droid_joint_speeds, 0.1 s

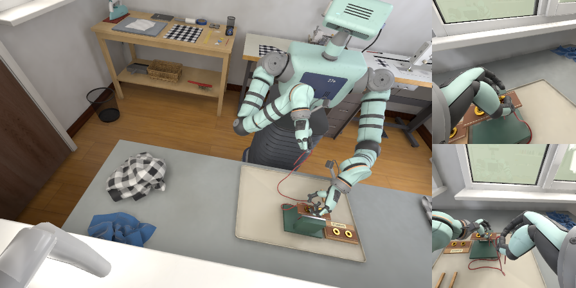R joints 50 23 -17 135 79 -144 145, 477 -79 1050, 27 59 -76, 91 -42 0, 0, tips 14 33 91, 16 44 92, 6 38 53. L joints 54 14 -27 84 51 -73 80, 615 -42 908, 2 -64 -77, -100 -3 0, 9, tips 14 -24 90, 15 -55 91, 5 -36 62. Torso joints 219. Base. Camera 959 -380 1558, -65 -4 -76, -16 98 9

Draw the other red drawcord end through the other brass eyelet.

[0.02, -0.10, -0.01, -0.26, -0.33, 0.54, -0.63, 1.00, 0.000, 0.000, 0.000, 0.000, 0.000, 0.000, 0.000, 0.000, 0.000, -0.08, 0.15, 0.16, 0.55, 0.08, -0.58, 0.49, 0.88, 0.000, 0.000, 0.000, 0.000, 0.000, 0.000, 0.000, 0.000, 0.000, 0.000, 0.000, 0.000, 0.00]
